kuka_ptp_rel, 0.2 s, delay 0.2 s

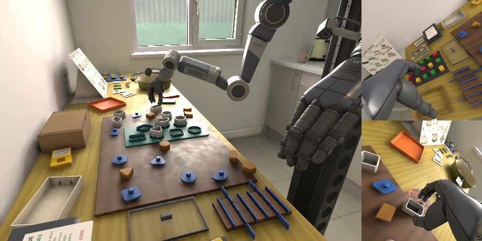R joints 30 22 -2 86 -25 -81 43, 455 -497 929, 0 0 -100, 28 -96 0, 42, tips 15 18 124, 24 75 125, 7 75 125, -10 40 66, -22 39 60. L joints 71 48 -61 123 43 -98 21, 431 286 1099, 0 0 -100, -100 0 0, 96, tips 15 12 123, 21 -106 124, 4 -106 125, -13 -107 122, -28 -104 102. Torso joints 687. Base. Camera 745 477 1278, -36 -84 -41, -92 40 -1

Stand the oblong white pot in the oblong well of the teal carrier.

R: PTP_REL {A1 -0.15, A2 0.06, A3 -0.05, A4 -0.16, A5 -0.08, A6 0.00, A7 0.22}
R: GRIP(42.2)
